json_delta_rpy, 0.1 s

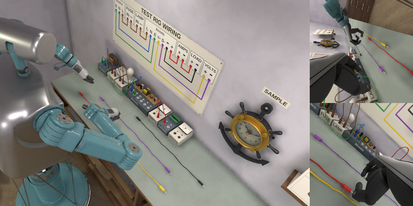R 393 -105 54, 7 4 -100, 100 -1 7, 10, tips 17 29 106, 18 65 107, 6 43 74. L 428 166 139, 56 3 -83, -5 100 0, 16, tips 15 -25 125, 15 -69 126, 7 -43 74. Base. Camera -82 -793 1136, 52 44 -73, 74 -65 13

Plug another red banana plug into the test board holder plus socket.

{"right": {"position": {"x": -1.7, "y": 0.8, "z": -1.2}, "rotation": {"roll": -0.4, "pitch": 0.2, "yaw": 0.2}}, "left": {"position": {"x": -3.5, "y": -2.8, "z": -1.0}, "rotation": {"roll": 0.0, "pitch": 0.1, "yaw": -0.6}, "grip": 0.16}}
